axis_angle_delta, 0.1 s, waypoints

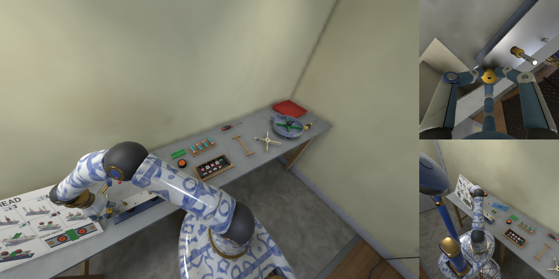R 411 431 92, 5 -5 -100, -97 -23 -4, 23, tips 0 -19 145, 17 10 145, -18 10 146. Base. Camera 10 113 803, 59 -32 -74, -48 -88 0

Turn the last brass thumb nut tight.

position: 0.0 0.0 0.0; rotation: 0.05 -0.04 -1.00 31.8; gripper: 0.8; thumb: 0.0 0.7 -0.3; index: -0.9 -0.5 -0.4; middle: 1.0 -0.6 -0.5
base: 0.0 0.0 0.0
